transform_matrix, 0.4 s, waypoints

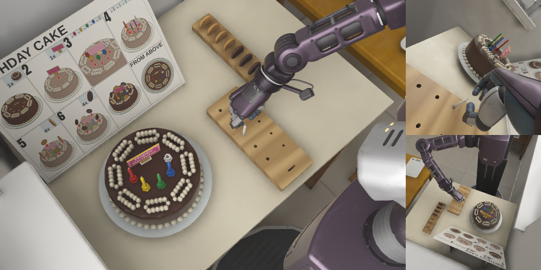R 374 -156 81, 1 5 -100, 19 98 5, 7, tips 15 26 91, 15 54 91, 5 36 62, -8 33 56, -18 33 50. Base. Camera 140 213 991, 28 -28 -92, -72 -70 -1
matrix: -0.981 0.195 0.008 0.374 0.195 0.980 0.048 -0.156 0.002 0.049 -0.999 0.081; gripper: 0.007; thumb: 0.015 0.026 0.091; index: 0.015 0.054 0.091; middle: 0.005 0.036 0.062; ring: -0.008 0.033 0.056; little: -0.018 0.033 0.050
base: 0.000 0.000 0.000

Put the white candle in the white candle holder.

matrix: -0.981 0.194 0.014 0.370 0.194 0.979 0.054 -0.151 -0.003 0.056 -0.998 0.051; thumb: 0.015 0.027 0.090; index: 0.015 0.053 0.091
